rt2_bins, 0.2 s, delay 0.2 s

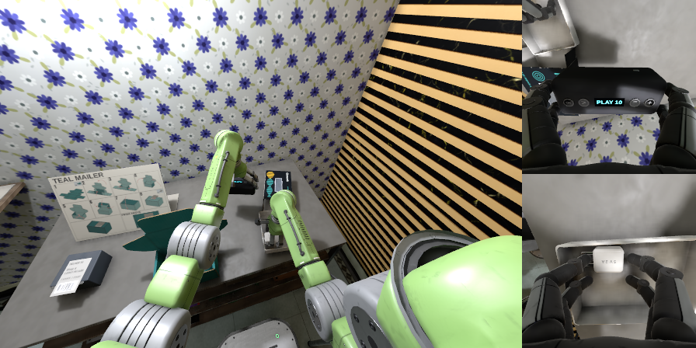R 445 -173 826, 1 11 -99, 99 -16 -1, 51, tips 19 -34 147, 18 34 146, -18 34 146, -18 -34 146. L 640 -72 1005, 19 -7 -98, 34 94 0, 126, tips 18 81 141, 18 -82 141, -18 -81 142, -18 82 141. Base. Camera 113 -24 1573, 69 -20 -70, -28 -96 0

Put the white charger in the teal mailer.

0 128 128 128 128 128 128 204 128 131 128 128 123 128 128 123 128 128 132 128 128 128 128 128 128 128 0 128 128 128 128 128 128 128 128 128 128 128 128 128 128 128
